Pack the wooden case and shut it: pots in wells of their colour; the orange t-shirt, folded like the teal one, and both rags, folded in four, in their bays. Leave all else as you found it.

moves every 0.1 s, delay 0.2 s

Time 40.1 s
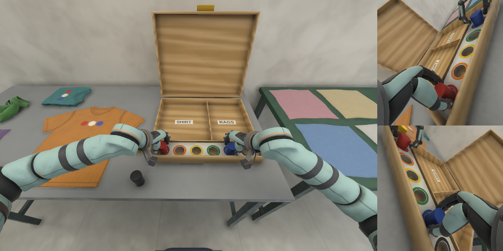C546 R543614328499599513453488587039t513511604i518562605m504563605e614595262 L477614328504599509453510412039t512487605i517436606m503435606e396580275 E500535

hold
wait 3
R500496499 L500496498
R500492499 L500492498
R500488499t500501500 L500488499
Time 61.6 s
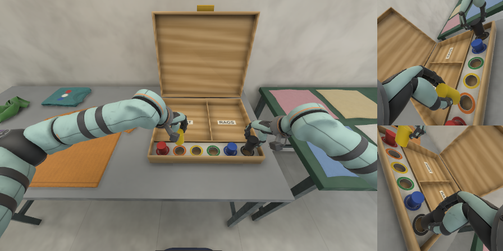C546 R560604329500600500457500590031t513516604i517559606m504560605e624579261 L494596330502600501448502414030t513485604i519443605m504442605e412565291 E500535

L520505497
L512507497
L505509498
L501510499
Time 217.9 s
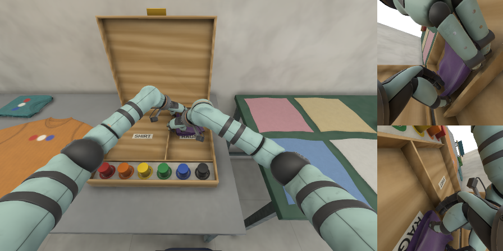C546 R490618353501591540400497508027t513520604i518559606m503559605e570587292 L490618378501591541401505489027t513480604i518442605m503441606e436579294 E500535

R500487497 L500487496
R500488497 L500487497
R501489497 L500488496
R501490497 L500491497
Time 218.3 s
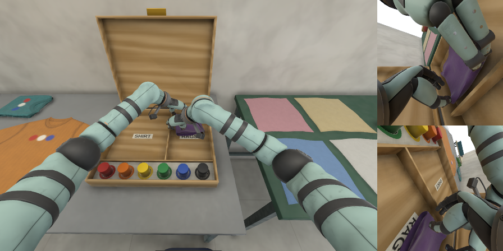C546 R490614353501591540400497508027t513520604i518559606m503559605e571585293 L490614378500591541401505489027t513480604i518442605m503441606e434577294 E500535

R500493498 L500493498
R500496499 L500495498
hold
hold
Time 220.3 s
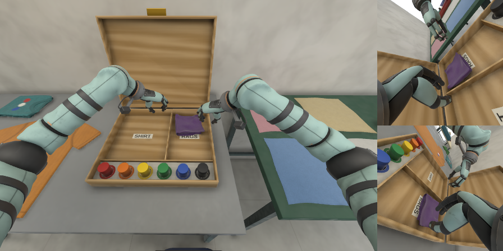C546 R523594345503597523407495536027t513520604i518559606m503559605e598575288 L469594359497597523407506463027t513480604i518442605m503441606e407571287 E500535

R538493500492512503500 L481493485491490498500
R537493500492512502500 L481493485492489498500
R535493500493511502500 L482493486492489498500
R531493500493511502500 L484494488493491498500
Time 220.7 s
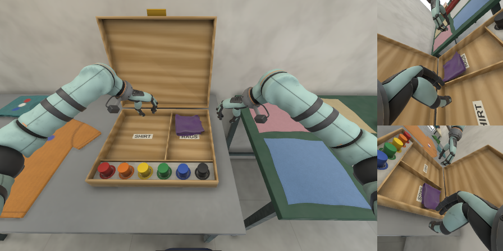C546 R540592345502599510415496553027t513520604i518559606m503559605e608572283 L461592353498599511415504448027t513480604i518442605m503441606e399568282 E500535

R525495500495508501500 L487495490495493499500
R519496500497505501500 L490496492496496499500
R510497499 L495497495498498500500
hold
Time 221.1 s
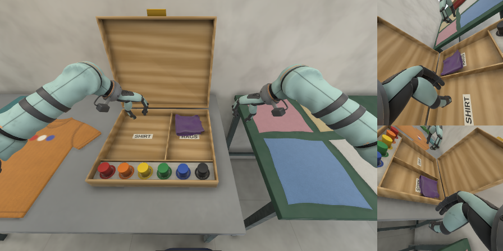C546 R552590346500600501423499564027t513520604i518559606m503559605e615568278 L455590348500600501422501437027t513480604i518442605m503441606e393565278 E500535

R500498499 L500499499500500500500
L500499499
hold
B500502500
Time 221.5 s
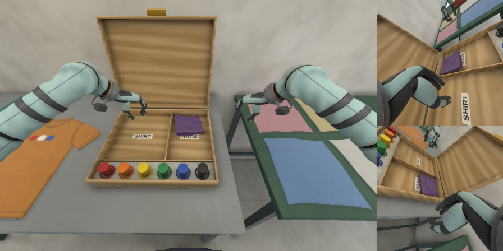C546 R554590345500600501424500565027t513520604i518559606m503559605e617567277 L454590347500600500423500436027t513480604i518442605m503441606e392564277 E500535

B500506500
B500510500
B500515500
B499519500
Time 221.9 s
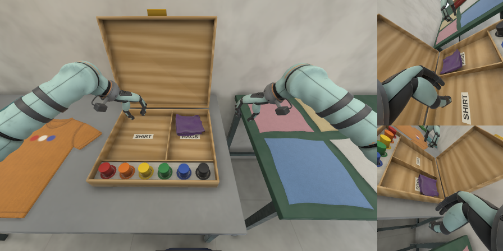C546 R554590346500600501424499565027t513520604i518559606m503559605e616567277 L454590347500600500423500436027t513480604i518442605m503441606e391564277 E500535

B499523499
B499527499
B499531499
B499534500
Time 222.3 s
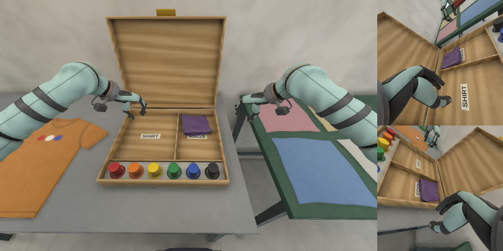C546 R554590345500600501424500565027t513520604i518559606m503559605e616567277 L454590347500600500423500436027t513480604i518442605m503441606e392564277 E500535

B500538500
B499542499
B499545499
B499548499
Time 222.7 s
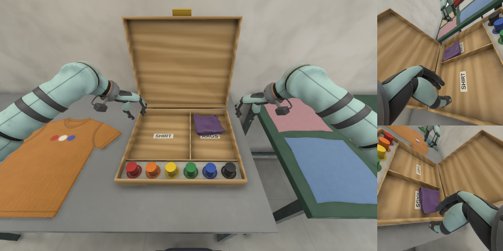C546 R554590346500600501424499565027t513520604i518559606m503559605e618567277 L454590347500600500423500436027t513480604i518442605m503441606e394564277 E500535

B499552499
B498555499
B498557499
B499560499
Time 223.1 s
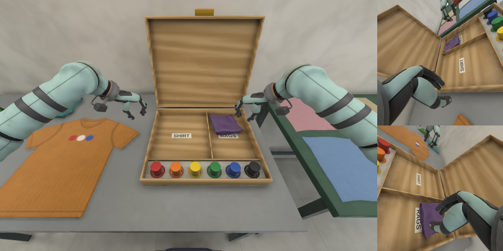C546 R554590345500600501424499565027t513520604i518559606m503559605e619567277 L454590347500600500423500436027t513480604i518442605m503441606e394564277 E500535

B499562499
B499564499
B498566499
B498569499
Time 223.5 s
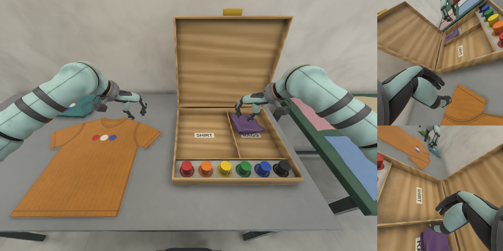C546 R554590346500600501424500565027t513520604i518559606m503559605e620567277 L454590347500600500423500436027t513480604i518442605m503441606e395564277 E500535

B499570499
B499571499
B498572498
B498573498
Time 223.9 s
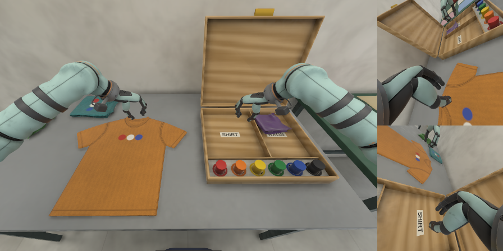C546 R554589346500600501424499565027t513520604i518559606m503559605e620567277 L454590347500600500423500436027t513480604i518442605m503441606e396564277 E500535

B498573499
B498573499
B498574499
B498574499
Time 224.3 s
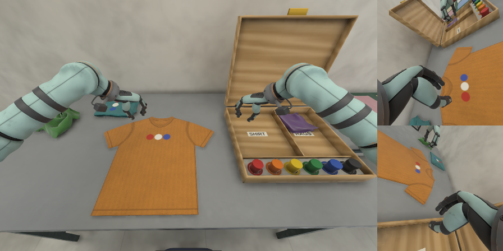C546 R554590345500600501424500565027t513520604i518559606m503559605e621567277 L454590347500600500423500436027t513480604i518442605m503441606e396564277 E500535

B499573498
B499573498
B498572499
B498571499
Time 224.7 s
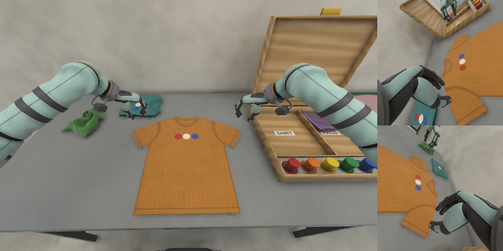C546 R554589346500600501424500565027t513520604i518559606m503559605e621567277 L454590347500600500423500436027t513480604i518442605m503441606e396564277 E500535

B499570499
B499568499
B498566499
B498564499
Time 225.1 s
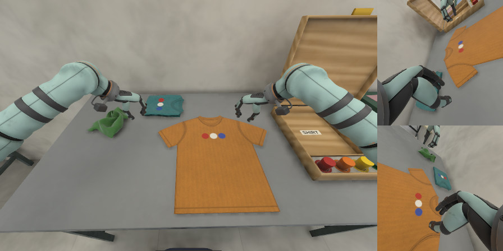C546 R554589346500600501424500565027t513520604i518559606m503559605e621567277 L454590347500600500423500436027t513480604i518442605m503441606e396564277 E500535

B499561499
B499559499
B498557499
B498554499
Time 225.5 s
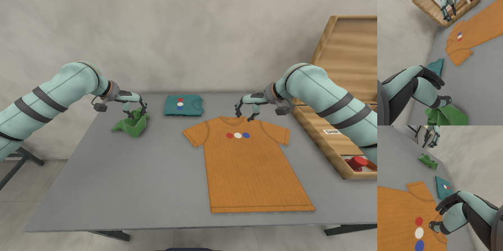C546 R554589346500600501424500565027t513520604i518559606m503559605e620567277 L454590347500600500423500436027t513480604i518442605m503441606e396564277 E500535

B499551499
B499548499
B499544499
B499540499
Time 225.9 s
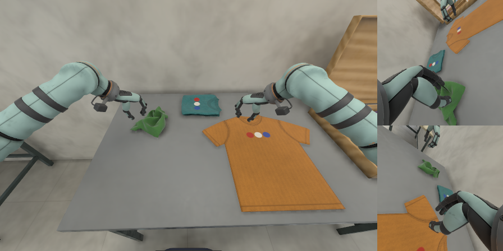C546 R554589346500600501424500565027t513520604i518559606m503559605e620567277 L454590347500600500423500436027t513480604i518442605m503441606e395564277 E500535

B499537499
B499533499
B500530499
B500526500
